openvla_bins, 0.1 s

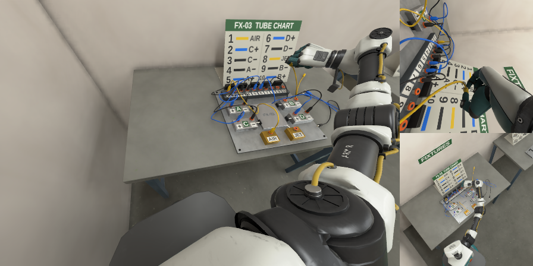R 409 -321 613, -28 -32 90, -92 -17 -34, 3, tips 17 34 106, 18 58 108, 6 46 62, -10 43 55, -22 42 51. Base. Head -27 48. Camera 487, 7 -54 -84

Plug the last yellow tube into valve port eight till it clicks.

128 129 129 110 124 143 0 128 128 128 128 128 128 128 128 128 128 128 128 128 128 128 128 128 128 128 128
